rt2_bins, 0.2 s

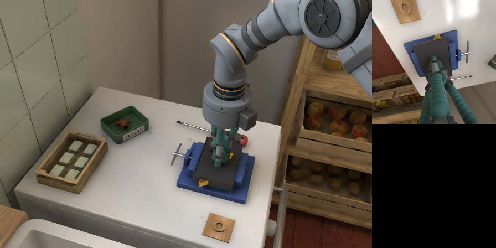R 469 -399 68, -1 0 -100, 87 49 0, 8. Camera 395 221 714, 19 -73 -66, -96 -28 4

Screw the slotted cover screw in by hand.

0 128 128 128 128 128 85 244
